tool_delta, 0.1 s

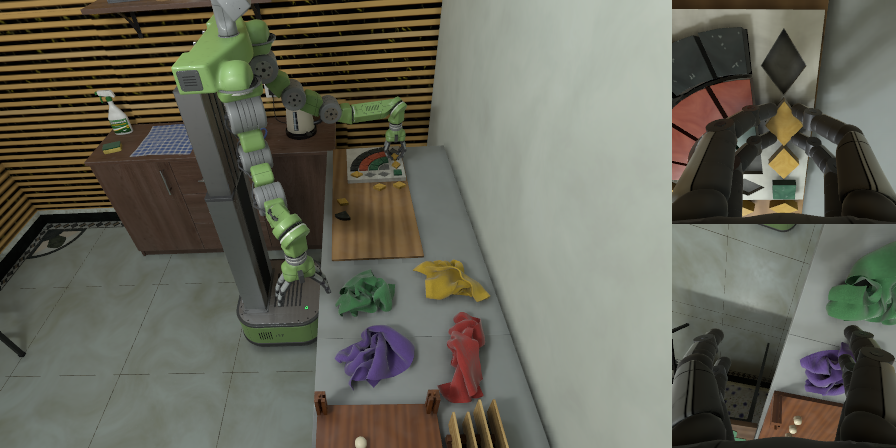R -158 950 740, 0 100 0, 96 0 28, 126, tips 18 -74 147, 18 74 147, -18 74 147, -18 -74 147. L 221 1082 1657, 1 100 0, 100 -1 -2, 14, tips 19 15 146, 18 -15 146, -18 -15 146, -18 16 146. Base. Camera 1129, -4 68 74, 100 6 0

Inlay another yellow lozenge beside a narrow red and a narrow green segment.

R500500500i500500500m500500500r500500500 L499500501500500500499t500501500i500499500m500499500r500501500 B500500500
